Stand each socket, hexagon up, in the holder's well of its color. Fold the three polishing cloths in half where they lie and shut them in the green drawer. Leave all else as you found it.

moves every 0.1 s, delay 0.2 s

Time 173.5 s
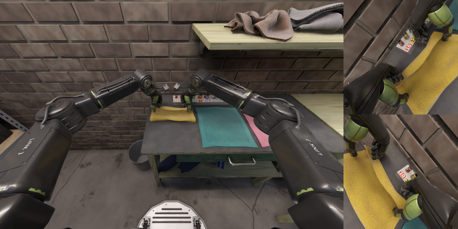C545 R522613374507598480466521592042t515519624i521575626m504576626r487575622l472576609e581564307 L479612373493598480467479408040t515481625i521427625m504425626r487425622l473423609e420562305 E500545

hold
L500500499
hold
Lm500500501
hold
R500496499 L500500501
R500493498 L499500504
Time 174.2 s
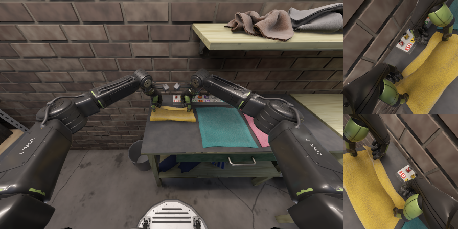C545 R522613374507598480466521592040t515519624i521575625m504575625r487575622l472576609e581564307 L479613373493598481467479408041t515481625i521426625m504425626r487425622l473423609e421562305 E500545

R500490498 L499499506i500497501m500499500
R500489498 L500498506
R500489496 L500496506
R500491494 L500493505m500500499
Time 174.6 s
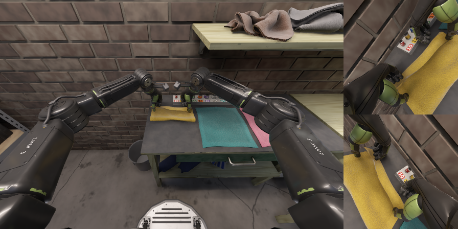C545 R522610374507598480466521592040t515519624i521575625m504575625r487575622l472576609e581563307 L479612375493598480467479408041t515481625i521425626m504425626r487425622l473423609e422562305 E500545

R500493491 L500490503i500501500
R500496488 L500488501i500502500m500501500
R500500489 L500488497i500503499
R500503491 L500489494
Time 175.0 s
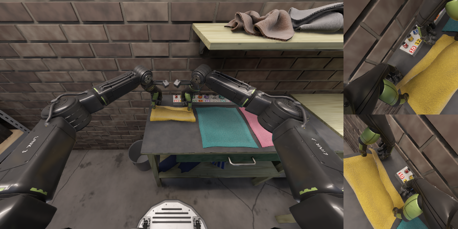C545 R522607371507598480466521592040t515519624i521575625m504575625r487575622l472576609e583561306 L479610377492598480467479408042t515481625i521423626m504425625r487425622l473423609e424561306 E500545

R500505494 L500491492
R499506495 L500495491
R499504497 L500497492
R500501498
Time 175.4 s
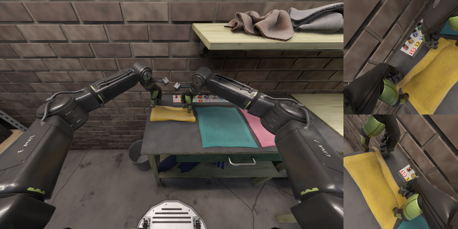C545 R522609368507598480466521592040t515519624i521575625m504575625r487575622l472576609e585562305 L479606375492598481467479408040t515481625i521426625m504426626r487425622l473423609e423559305 E500545

hold
hold
R500496499502501500500t500502500i500498500m500497500r500497500l500498500 L499499498502499499500t500497500i500502500m500503500r500503500l500501500
R501493499504502501500t500507500i500492500m500493500r500495500l500494500 L498499497504498498500t500494500i500510500m500506500r500505500l500510500
R502492499505502501500t501508499i500497500m500498500r500495500l500495500 L497499496505497499500i500507500r500505500
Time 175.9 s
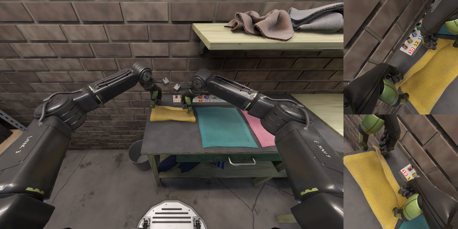C545 R522609368507598480466521592040t515519624i521575625m504575625r487575622l472576609e585563305 L479606374492598480467479408040t515481625i521426625m504426626r487425622l473423609e421559305 E500545

R502492499506503501500t500504500i500497500m500496500r500495500 L497498496505497499500t500495500i500505500m500506500r500505500l500504500
R502495499506503502500t500503500i500496500m500495500r500494500l500495500 L497499496506497498500t500495500i500503500m500505500r500505500l500502500
R503498498506504502500t499502500i500496500 L497499496506496498500t500499500i500501500m500501500r500505500
R504499498506504501500t500503500i500496500m500496500 L497499495506496498500t500493498i500504499m500502499r500503500
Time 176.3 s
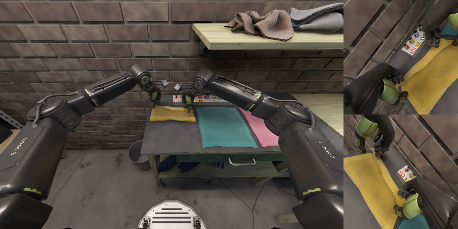C545 R522607368505599487469514594029t516526624i521570625m504570625r487569622l472571609e588563304 L478606373495599487471486405028t515475625i521433625m504432626r487431622l472432609e417560303 E500545

R503498497507504501500t500508498i500497499m500498499 L498498495507496498500t500499500i500501500m500501500
R503498497507505502500t502517495i500492498m500496498 L497499495507495498500t500494499i500502500m500503500e488500494
R503499497507505502500t500501500i500499500m500499500e509501495 L497498495507496498500t501492498i500503499m500503499
R504499497506504502500t500503500i500497500m500498500 L496498496507496498500t500501500i500499500m500500499
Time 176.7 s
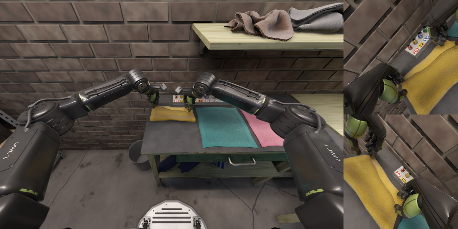C545 R523606368502600497474504597020t515529624i521565625m504564625r487565622l472567609e592564302 L477606372498600496476496403020t515470624i521437625m504435625r487435622l472433610e412562301 E500545

R503498498506503501500t499491503i500503501m500502501 L497500496506496498500m500499500
R502504498504503501500i500502501 L499505497504498499500
R501508498502502501500 L500510498t500502501
R500512498 L500514498
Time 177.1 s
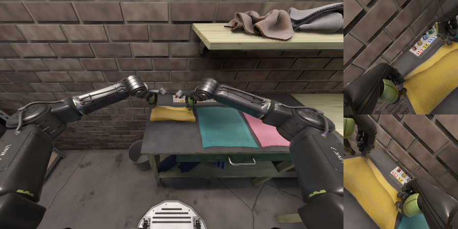C545 R525606368499600507480493598012t515535623i521562625m504562625r487565622l472567609e596565300 L476605371501600507482507402018t515469624i521437625m504436625r487435622l472433610e407562298 E500545

R500511499501500500500 L499513499
R500507499 L499507499
hold
R500499499
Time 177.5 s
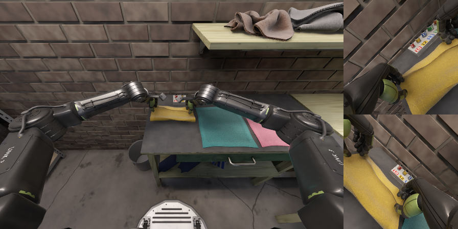C545 R525611368498600509482491598019t515530624i521564626m504564625r487565622l472567609e596568299 L476611371501600508483508402020t515471625i521436625m504436625r487435622l472433610e407565298 E500545

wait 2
R500500499 L500500500
hold
R500501499 L501501499
hold
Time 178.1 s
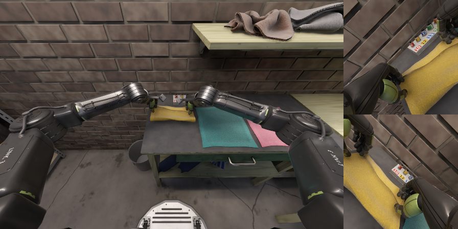C545 R525612368498600509482491598019t515530624i521564626m504564625r487565622l472567609e597568299 L476612371501600508483508402020t515471625i521436625m504436625r487435622l472433610e407565297 E500545

R500501500 L500501499
R500501500
R500501499 L500501499
R500501499t500497500i500503500m500503501r500503500l501502500 L500501499t500502500i500498500m500498500r500497500l500498500
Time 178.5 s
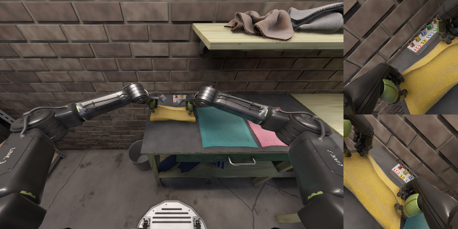C545 R525612368498600509482491598019t515530624i521564626m504564625r487565622l472567609e596568299 L476612371501600508483508402020t515471625i521436625m504436625r487435622l472433610e407566298 E500545

Ri500504500m500504501 L500501499
Rt500497500m500504501l500502500 L500501499i500498500m500498500r500498500
Rt500497500i500503500m500504500 L500501499t500502500
R500501499t500495500i500505500m500506500r500502500l500503500 L500501499t500505500i500497500m500497500r500498500l500497500
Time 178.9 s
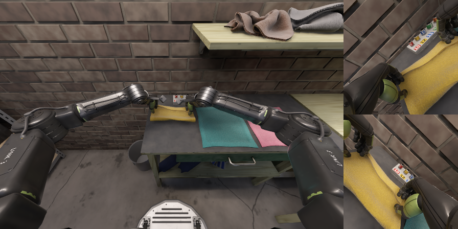C545 R525613368498600509482491598021t515529624i521565625m504565625r487567622l473568609e596569299 L476613371501600508483508402022t515472624i521434625m504434625r487433622l472432610e407566298 E500545

Rt500494500i501505500m500507500r500502500 Lt500506500
Rt500494501i501505500 L501501498t500506500r500498500
Rm499504501 Lt500506500
Rt500493501i500505500m499505501r500503500l500503500 Lt500508500i500497500m500497500r500497500l500497500
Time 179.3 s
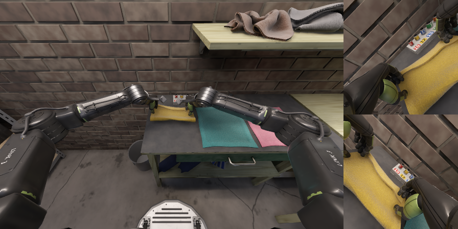C545 R525613368498600509482491598029t515526624i521569625m504570625r487569622l473571609e596569299 L476614371501600508483508402027t515473624i521432625m504432625r487431622l472429610e407566298 E500545

R500501499
R499501499t500491500i500506500m500506500r500505500l500505500 Lt500511500i500495500m500495500r500495500l500495500
Rt500491500 L500500498t501510501
Rt500489500i500506501m500507501r500505500l500505500 L500501498t501512501i500495500m500495500r500495500l500495500
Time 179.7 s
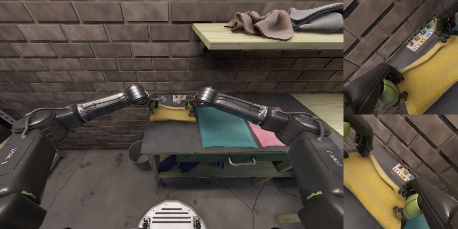C545 R525613368498600509482491598037t515522624i521574625m504574625r487572622l473574609e596569299 L476614371501600508483508402034t514478623i521429625m504429625r487428622l472426610e407567298 E500545

Rt501490500i500505501m500505501 L500501498t501510501
Rt501489499i500507500m500507500r500505500l500505500 Lt501512500i500495500m500495500r500495500l500495500
Rt501489500m500505500 Lt501511500
Rt500490500i499503500 L500501497t501511500
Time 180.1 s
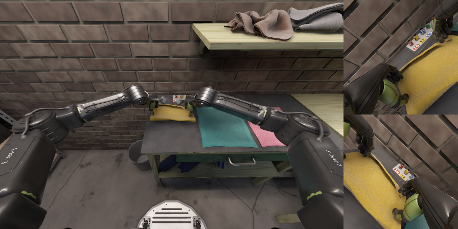C545 R525613368498600509482491598048t515517624i521579626m504579626r487577622l473579609e596569299 L476614371501600508483508402044t515483624i521424625m504424625r487423622l472421610e407567298 E500545

Rt500501501i500498500m500499500r500497500l500496500
R499501498t500510500i500494500m500495500
Rt501517498i500490499m500493499 Lt501506501
Rt501519497i500490499m500494499 Lt501508500i500498500m500497500r500498500l501498500
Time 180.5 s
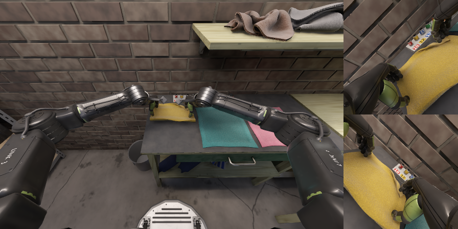C545 R525613368498600509482491598056t515513624i521583625m504584625r487579622l472581610e596569299 L476614370501600508483508402052t515488624i521421625m504421625r487420622l472418610e407567297 E500545

Rt501510498i500495499m500498499r500501500l500502500 L500501499t501508500
Rt499494501i500503500m500502500r500504500l500505500 Lt501508500i500498500m500498500
Rt499484502i500507501m500504501r500506500l500506500 L500501498
Rt499483502i500507501m500505501
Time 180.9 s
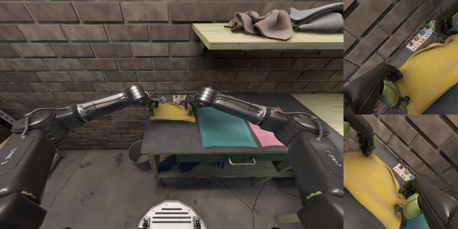C545 R524613368499600509482491598033t516528622i521575625m504577624r487577622l472578610e596569299 L476614370501600508483508402055t515489624i521419625m504419625r487419622l473416610e407567298 E500545

Rt499484501i500506501 Lt501506500
R500501498t500486501i500504500m500501500
Rt500488500i500503500
R500501498t500486500i500505500m500502500r500502500l500503500 Lt501508500i500497500m500497500r500497500l500497500
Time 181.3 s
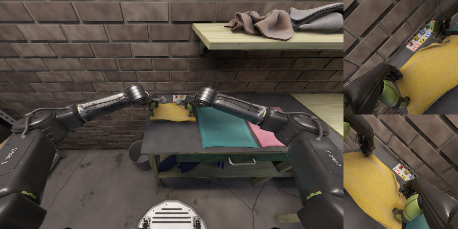C545 R524613368498600509482491598051t515516624i521582626m504582625r487582622l472584610e596569299 L476614370501600508483508402057t515490624i521419625m504418625r487418622l473416610e407567297 E500545

Rt500486500 L500501498
Rt500486500 L500501497m500498500
Ri500499500
Rt500488499i500500499m500503500r500503500l500502500 Lt502510500i500497500m500497500r500497500l500498500
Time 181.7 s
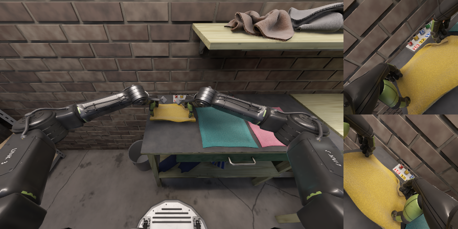C545 R524613368498600509482491598060t515510624i521586626m504583625r487584622l472587610e596569299 L476614370501600508483508402059t515491624i521416625m504416625r487416622l473413610e407567297 E500545

Rt500488499
Ri500501500 L500501498m500498500
R500501497t500491499 Lt501509499
Rt500499500i500496501m500499500r500493500l501493500
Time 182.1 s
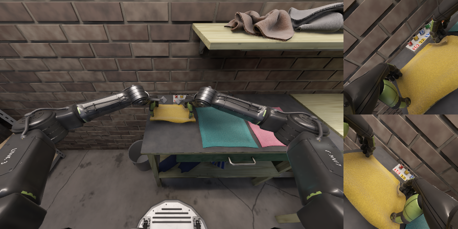C545 R524613368498600509482491598067t515504625i521586625m504586625r487587622l472589609e596569299 L476614370501600508482508402065t515493625i521413625m504413625r487413622l472411609e407567297 E500545

Rt500507500i500494500m500497500
Rt500513500i500492500m500496500 L500501498
hold
Ri500496500m500498500r500498500l500499500 Lt501508499i500498500m500497500r500497500l500498499
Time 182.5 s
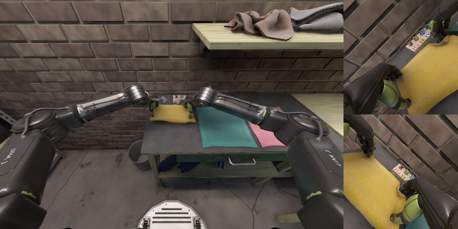C545 R524613368498600509482491598065t515505625i521584626m504586625r487582622l473583610e596569299 L476614370501600508483508402067t515495624i521413625m504413625r487413622l472411609e407567297 E500545

R500499500t500505500i500501500m501500500r500501500l500501500 L500501499
R500496500t500499500i500506500m500504500r500506500l500505500 L500501498l500498499
R500494500t500495500i500510500m500507500r500510500l500507500 Lt500506500
Rt500494500l500508499 L500501498501499499500
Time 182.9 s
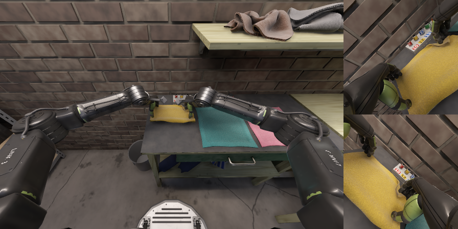C545 R524613368499600508482492598056t515510625i521579626m504583625r487579622l473582609e596569299 L476614370501600508483508402071t516497624i521412625m504411625r487411622l473410609e407567298 E500545

R500496499t500494500
Rt500495500i500504500m500503500r500504499l500504498 Lt501508499i500497500m500498500r500498500l500497499
R500499499
Rt500496500i500505500m500505500r500505500l500504498 Lt501511499i500495500m500496500r500496500l500496499
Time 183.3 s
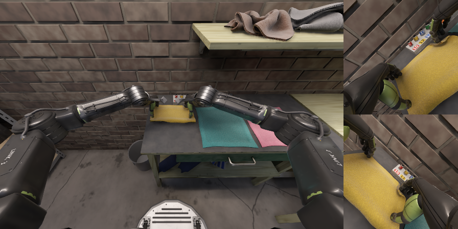C545 R524612367499600509482491598069t515505625i521589626m504589625r487589622l473591609e596568299 L477614370502600509483509402072t515497625i521411625m504410625r487410622l472409608e407567297 E500545

R499501499l499505498 L500501497t501511499
R499501499 Lt501511499
R499501499
R500501499t501496500i500503500m500503500r500503500l499505498 Lt501510498i500497500m500497500r501497500l500498499
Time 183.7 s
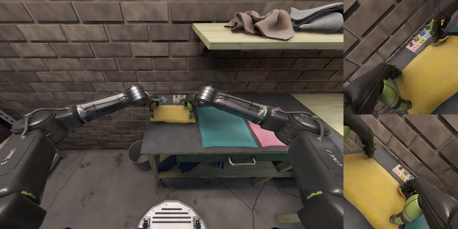C545 R524612368498600509482491598078t515500625i521594626m504594625r487594622l473591608e596568299 L477613369502600509483509402079t515500625i521406625m504407625r487406622l472404607e407567297 E500545

R500501499t501495499
R500501499t501492499i500504500m500504500r500505500l500506497 Lt502511497i500495500m500495500r500495500l500496498
Rt501492499l500504498 L500501497
Rt501492499 Lt501508498
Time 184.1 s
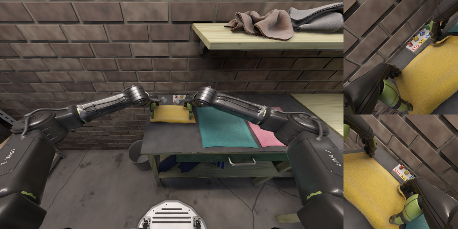C545 R524613368498600509482491598083t515499625i521597626m504597625r487597622l472596607e596569299 L477613369502600509483509402087t515505624i521404625m504404625r488404622l472403606e407567297 E500545

R500501498 L500501497t501505499
Rt501492498i500503500m500503500r500503500l499504498 Lt501504499i500498500m501497500r500497500l500498499
Rt500492498
Lt501502499m500498500
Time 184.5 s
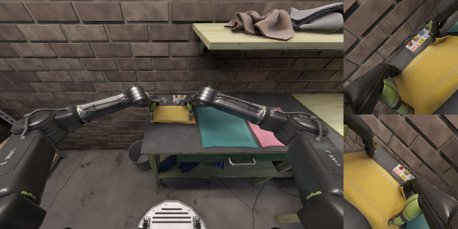C545 R524613368498600509482491598090t515494625i521599626m504599625r487600622l473598606e596569299 L477614369502600508483509402096t515512623i521400625m504401625r487400622l472400605e407567297 E500545

Rt500494498l500502499 Lt501501500
Rt500494498i500502500m500503500r500502500l500503498 Lt501502499i500498499m500497500r500497500l500498499
R499500499l500503498 L500501498t501501500i500498500
R499501499 L501501498t501500500
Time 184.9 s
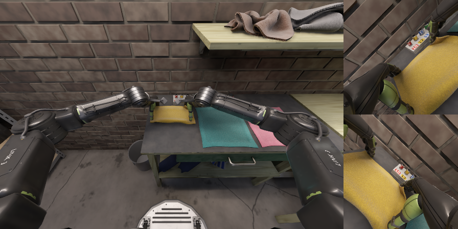C545 R524613368498600509482491598096t515489623i521602625m504602625r487603622l472600605e596569299 L477614369502600508483509402096t515511623i521398625m504398625r487398622l472399604e407567297 E500545

Rt501498499 Lt501499500
Rt501500500 Lt502499500
Rt500507502i500497501m500497500r500492500l499497501 Lt502498500
Rt500510503i500496501m500496500 L500500499t503497501
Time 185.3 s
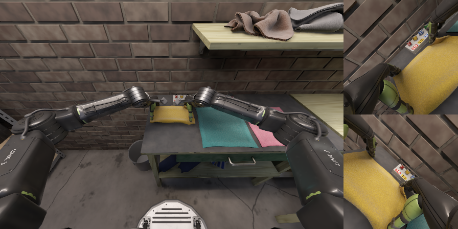C545 R524613368499600509482491598096t515485622i521602625m504604625r487604622l473600605e595569299 L477614368502600508483508402096t514510623i522396625m504396625r487395622l472397603e407567297 E500545

Rt501508503i500497501
Rr500497500l500501500 Lt503496501
R501501501t501506502i500500499
L500501500t503497501
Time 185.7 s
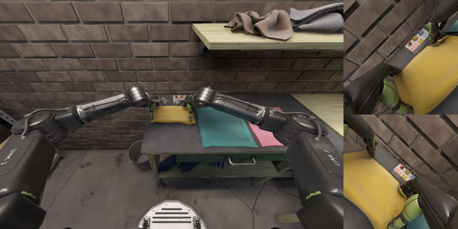C545 R523613368499600508482492598096t514488623i521599626m504601625r487597622l473594607e595569299 L477614368502600508483508402096t515509623i522396625m504396625r487395622l472397603e407567297 E500545

R500500500t500505502
hold
Ri500505498
Ri500505498 L501500500
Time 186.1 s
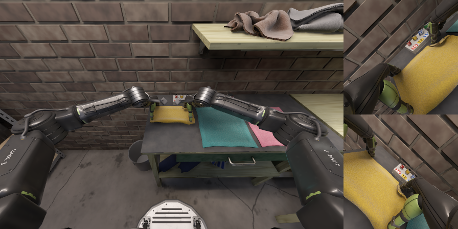C545 R524613368499600508482492598095t515488623i521595627m504600625r487595622l473596607e595569299 L477614369502600508483508402096t515509623i522396625m504396625r487395622l472397603e407567297 E500545

hold
Rt501505502 L500500500501500500500
Lt503497500
hold
hold
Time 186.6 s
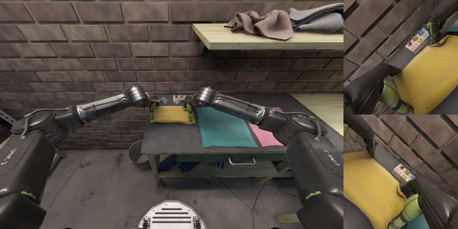C545 R523613368499600508482492598096t514487623i521595627m504600625r487595622l472596607e595569299 L477614369502600508483508402096t516509623i522396625m504396625r487395622l472397603e407567297 E500545

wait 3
R501499500
hold
R501500500
hold
hold
Lt501498501
hold
hold
R500500500
hold
hold
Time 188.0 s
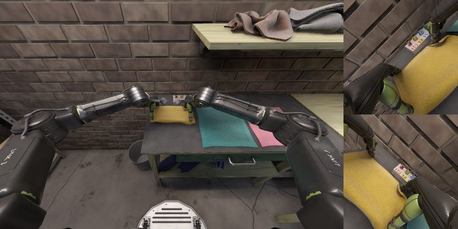C545 R524613368499600508482492598096t515487623i521596627m504600625r487595622l472596607e595569299 L477614369502600508483508402096t516509623i522396625m504396625r487395622l472397603e407567297 E500545

hold
hold
Lt501497500
hold
Lt501497501
Lt501497501
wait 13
Lt500497501
hold
hold
Lt501498500
hold
hold
hold
hold
hold
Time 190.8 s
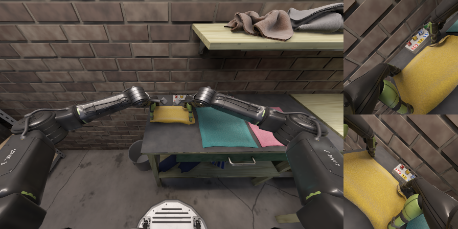C545 R524613368499600508482492598096t515487623i521596627m504600625r487595622l472596607e595569299 L477614368502600508483508402096t515509623i522396625m504396625r487395622l472397603e407567297 E500545

hold
R500495501 L500496500t500494502i500503500m500504500r500504500l500503502
R500491501t500507502i500503499m500499500 L500493500
R500488501t500515504i500498500m500497500 L500490500
R500486500500500500500t500524503i500492500m500494500 L500488499t500491502i500500499m500506500r500504500l500503502
R500484499498499500500t501531502i500488500m500492500 L500487499499500500500t500495500i500505498m500511500r500511500l500508504
R500483498497498499500t501524501 L500488499498501501500i500504498m500506500r500511500l500508504
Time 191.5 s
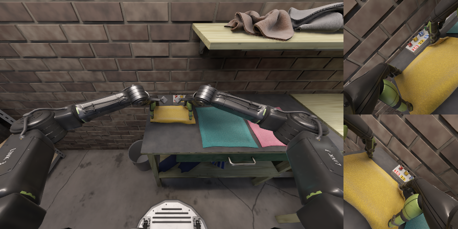C545 R524611368499600509482491598087t515495625i521594627m504599625r487595622l472596607e595568299 L477612368502600508483508402088t515504624i521403627m504399625r487399622l472400604e406566297 E500545

R500486497497498499500t500490497i500505498m500495500r500496500l500498501 L500490499498501501500i500505498m500505500r500504500l500505502
R500492498t499483497 Lt499498499m500503500r500502500
R500497499499500500500i500506498r500496500l500497501 L500498499t500497500m500502500
R500499499i500500499r500497500l500497501 Lt500499500i500502500m500501500r500500499
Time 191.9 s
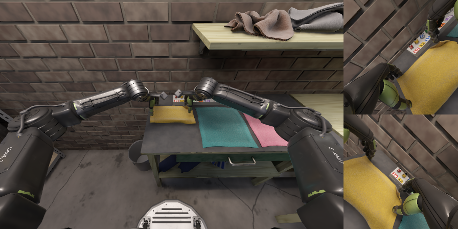C545 R524605367499600505480495598052t516521627i521584627m504591625r487595622l472596607e595565300 L477607368501600506482506402076t516498625i521408625m504408625r487409622l472408608e407564298 E500545

Rt500503500i500499500m500497500r500494500l500494502 Lt500499500m500501500r500501500
R500499499t500498500m500501500r500500499l500497501 Li500501500r500501500
R500498502i500501500m500501500r500502500l500501500 L501499498499500500500
R500498505499499500500 L501498496497501501500
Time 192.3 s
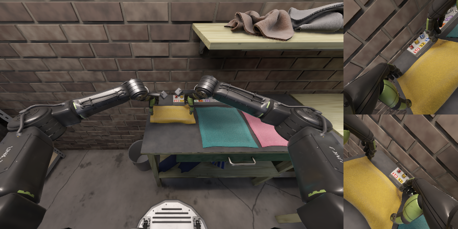C545 R524604367499600504480496598068t515506625i521590626m504589625r487588622l472590609e595564300 L477607368501600506482506402071t515496624i521411625m504410625r487409622l472408608e407564298 E500545

R500498507498499500500 L502498495495502501500
R500498508497499500500 L503498494494502501500
R500495507497499500500 L503498493494502501500
R500492504497499499500 L503498493494502502500
